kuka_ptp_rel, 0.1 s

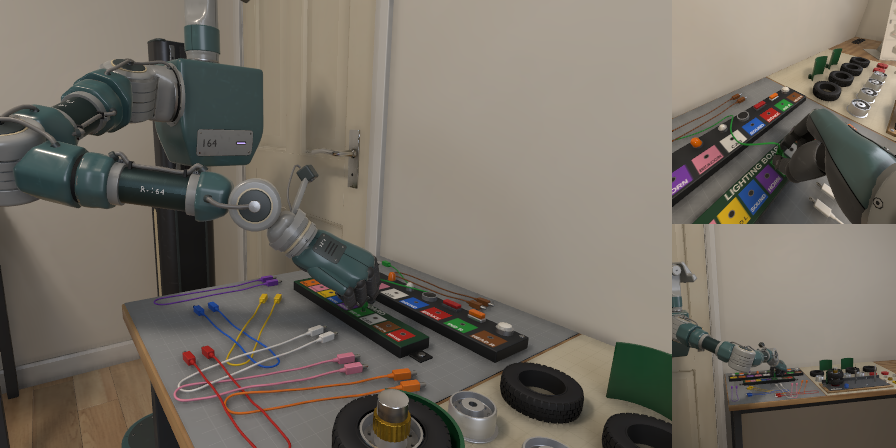R joints 64 45 -83 100 65 -32 53, 558 6 44, -13 55 -83, 96 29 4, 0, tips 16 37 124, 16 56 126, 7 45 63, -10 43 56, -22 42 51. Torso joints 639. Base. Camera 980 -445 293, -72 66 -21, 67 74 3

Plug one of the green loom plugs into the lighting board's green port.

PTP_REL {A1 -0.20, A2 0.00, A3 -0.03, A4 -0.06, A5 -0.15, A6 0.16, A7 -0.01}
GRIP(0.3)
SET_thumb({thumb_x 0.6, thumb_y 3.6, thumb_z -2.5})
SET_index({index_x 1.3, index_y -3.5, index_z -3.0})
